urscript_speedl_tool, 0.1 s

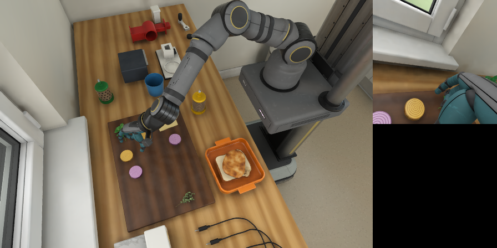R -183 709 362, -12 96 -27, -90 0 43, 46, tips 13 0 103, 13 81 104, 5 36 63. Base. Camera 800, 0 85 53, 100 0 0

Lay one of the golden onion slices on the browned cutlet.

speedl(in_tool([-0.001, 0.024, 0.044, 0.00, 0.00, 0.00]), a=5)
rq_move(136)
set_thumb([0.000, 0.000, 0.000])
set_index([0.000, 0.000, 0.000])
set_middle([0.000, 0.000, 0.000])
set_base([0.000, 0.000, 0.00])
